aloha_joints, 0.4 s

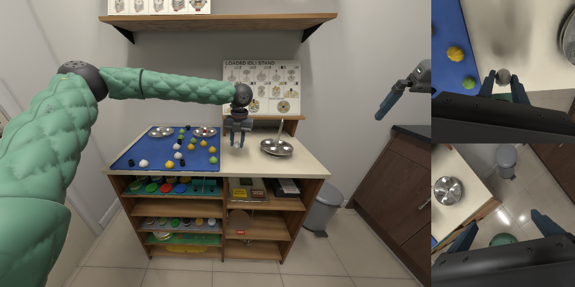R joints 139 69 -104 126 -76 99 -110, 571 -361 281, 33 -9 -94, -26 -97 0, 110. L joints 114 34 -106 108 108 -82 -117, 714 58 78, 0 0 -100, -11 -99 0, 32. Torso joints 453. Base. Camera 148 19 398, 85 20 -49, 23 -97 0
[1.996, 0.590, -1.849, 1.882, 1.891, -1.435, -2.035, 0.29, 2.425, 1.205, -1.808, 2.201, -1.332, 1.736, -1.916, 1.00, 0.453, 0.000, 0.000, 0.000]

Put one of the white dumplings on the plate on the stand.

[1.958, 0.408, -1.814, 1.715, 1.900, -1.438, -2.144, 0.28, 2.424, 1.205, -1.808, 2.204, -1.333, 1.734, -1.914, 1.00, 0.454, 0.000, 0.000, 0.000]
